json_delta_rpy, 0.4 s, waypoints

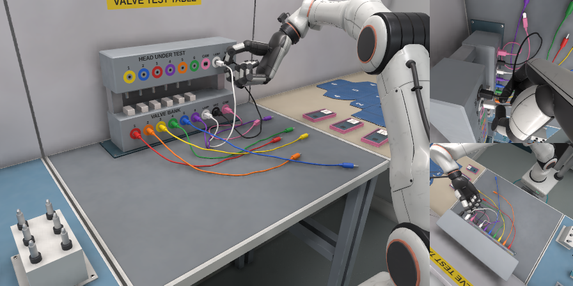R 758 -58 1060, 37 93 -6, -9 -3 -100, 0, tips 24 53 155, 26 81 157, 9 62 105, -14 57 94, -30 55 85. Base. Camera -83 460 1312, 77 -45 -45, -50 -87 1

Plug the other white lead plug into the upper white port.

{"arm": {"position": {"x": 4.0, "y": 1.1, "z": 1.6}, "rotation": {"roll": -0.1, "pitch": 0.1, "yaw": 0.2}, "thumb": {"thumb_x": -0.1, "thumb_y": -2.5, "thumb_z": -0.5}, "index": {"index_x": 0.7, "index_y": -9.3, "index_z": -0.8}, "middle": {"middle_x": -0.1, "middle_y": 0.2, "middle_z": 0.4}, "ring": {"ring_x": 0.0, "ring_y": 0.0, "ring_z": 0.1}, "little": {"little_x": 0.4, "little_y": 0.1, "little_z": 0.2}}, "base": {"forward": 0.1, "left": 0.0, "turn_left": 0.0}}
